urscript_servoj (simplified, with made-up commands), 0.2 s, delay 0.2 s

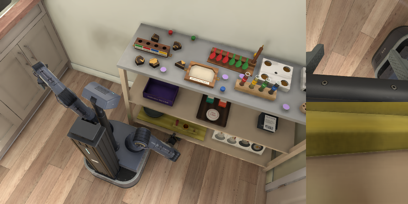R joints 82 115 33 61 100 61 -35, 468 -427 42, 96 -27 -9, -25 -95 19, 110. L joints 53 -14 -12 85 -11 91 136, 131 539 673, 0 0 -100, 39 -92 0, 110. Torso joints 12. Base. Camera -474 -479 2045, 48 18 -86, 37 -93 1
right: servoj([1.4338, 2.0045, 0.5766, 1.0605, 1.7540, 1.0671, -0.6101])
right: rq_move(0)
left: servoj([0.9235, -0.2481, -0.2143, 1.4810, -0.1952, 1.5824, 2.3699])
left: rq_move(0)
set_torso([0.012])
set_base([0.000, 0.000, 0.0000])

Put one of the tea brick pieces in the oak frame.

right: servoj([1.4202, 1.9969, 0.5827, 1.0319, 1.7527, 1.0550, -0.5803])
set_base([0.000, 0.000, -0.0002])
